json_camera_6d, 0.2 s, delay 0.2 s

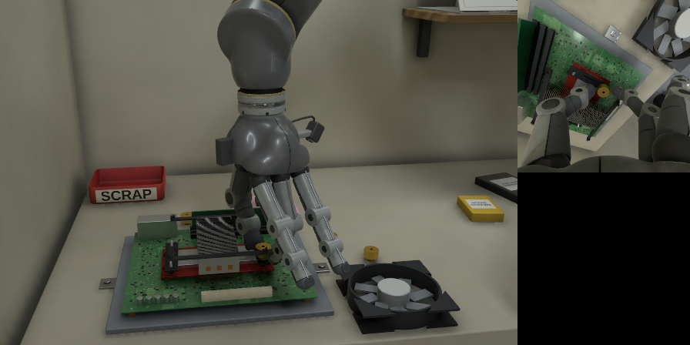R 7 93 722, 2 95 31, 58 25 -78, 29, tips 0 -27 176, 30 115 165, 0 25 178, -30 121 161. Base. Camera 398, 0 -94 -34
{"arm": {"position": [0.007, 0.093, 0.722], "rotation": [0.817, -0.194, 0.542, 0.576, 0.246, -0.780], "gripper": 0.029, "thumb": [0.000, -0.027, 0.176], "index": [0.030, 0.115, 0.165], "middle": [0.000, 0.025, 0.178], "ring": [-0.030, 0.121, 0.161]}, "base": [0.000, 0.000, 0.000]}

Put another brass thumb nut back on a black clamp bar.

{"arm": {"position": [0.008, 0.057, 0.710], "rotation": [0.827, -0.189, 0.530, 0.562, 0.250, -0.789], "gripper": 0.030, "thumb": [0.000, -0.028, 0.176], "index": [0.030, 0.123, 0.158], "middle": [0.000, 0.025, 0.178], "ring": [-0.030, 0.125, 0.157]}, "base": [0.000, 0.000, 0.000]}
